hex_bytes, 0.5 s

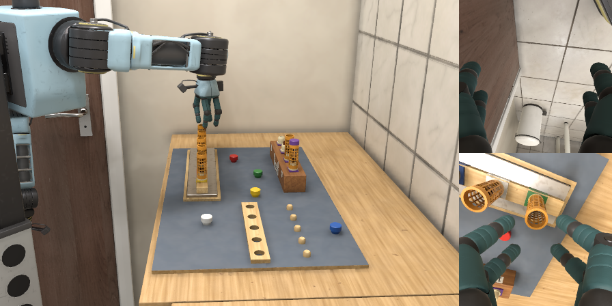R -69 430 1502, 1 100 1, -39 0 92, 42, tips 19 -29 131, 19 29 132, -19 26 130, -19 -26 130. L -712 878 1455, -29 95 11, 7 14 -99, 112, tips 19 66 131, 19 -66 131, -19 -66 131, -19 66 131. Base. Camera 1463, 0 34 94, 100 0 0

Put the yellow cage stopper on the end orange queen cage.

7772DD8378008008009768008008008008008008008008008007F28077FF800800800800800000800800800800800800800800800800800800800800800
